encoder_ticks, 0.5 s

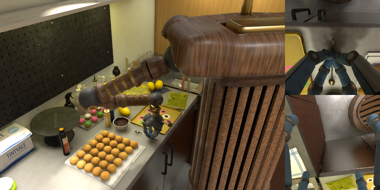R joints 88 69 -102 138 67 -98 -37, 427 -358 230, 0 0 -100, 4 100 0, 195, tips 0 -110 179, 109 0 179, 0 109 179, -109 0 179. L joints 87 68 -144 135 30 -78 76, 310 308 24, 4 7 -100, -99 -13 -5, 0, tips 0 8 179, 9 1 179, -1 -10 179, -10 -2 180. Torso joints 517. Base. Camera -859 525 1035, 85 -11 -51, -14 -99 0
3051,2829,883,3618,2807,936,1628,195,0,-110,179,109,0,179,0,109,179,-109,0,179,3038,2821,410,3589,2393,1164,2916,0,0,8,179,9,1,179,-1,-10,179,-10,-2,180,517,0,0,2048

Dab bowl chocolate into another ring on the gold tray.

3051,2829,882,3618,2807,936,1628,195,0,-110,179,109,0,179,0,109,179,-109,0,179,3040,2837,431,3625,2413,1141,2920,0,0,-5,171,-12,0,166,0,11,166,11,0,166,518,0,0,2048
